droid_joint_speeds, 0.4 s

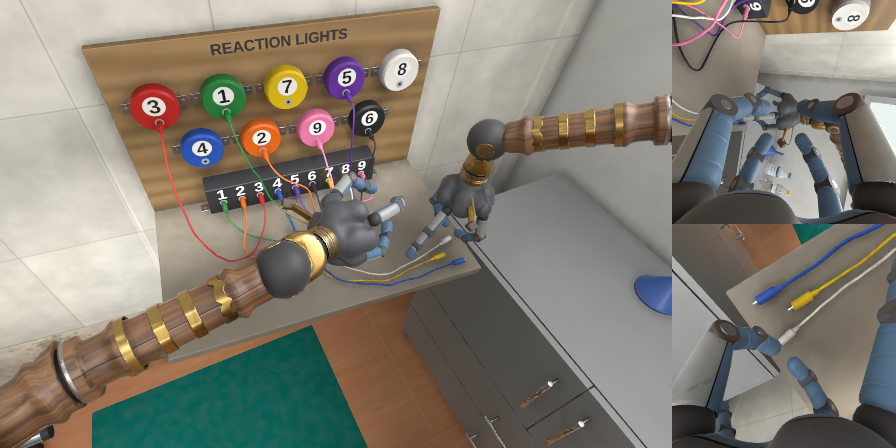R joints 51 95 -117 100 90 -63 31, 669 -333 41, 0 0 -100, 95 30 0, 20, tips 0 -19 163, 146 0 157, 0 20 163, -146 0 158. L joints 52 69 -102 129 25 -31 -91, 636 -93 238, 51 -79 -34, 72 18 67, 55, tips 0 37 179, 37 0 179, 0 -37 179, -37 0 179. Torso joints 395. Base. Camera 169 184 821, 60 -24 -77, -33 -94 4

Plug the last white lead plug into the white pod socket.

[-0.02, -0.12, -0.07, -0.07, -0.13, 0.05, 0.00, 0.90, 0.000, 0.000, 0.000, 0.000, 0.000, 0.000, 0.000, 0.000, 0.000, 0.000, 0.000, 0.000, 0.00, 0.00, 0.00, 0.00, 0.00, 0.00, 0.00, 0.72, 0.000, 0.000, 0.000, 0.000, 0.000, 0.000, 0.000, 0.000, 0.000, 0.000, 0.000, 0.000, 0.000, 0.000, 0.000, 0.000]
